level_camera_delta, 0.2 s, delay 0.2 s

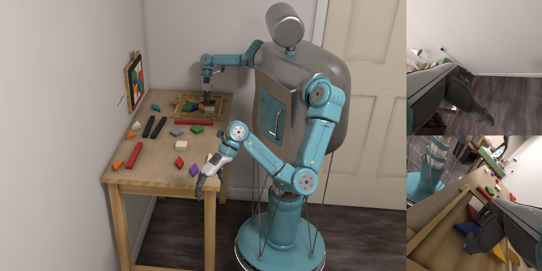R 20 1027 2011, 0 100 1, -14 1 -99, 22, tips 17 21 107, 17 72 108, 6 44 67. L 21 904 1118, 0 100 0, 76 0 65, 96, tips 15 12 123, 21 -106 124, 4 -106 125. Base. Camera 1052, 0 53 85, 100 0 0

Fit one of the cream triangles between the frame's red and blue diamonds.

R500477485500495500504t499497500i499503500m500500506
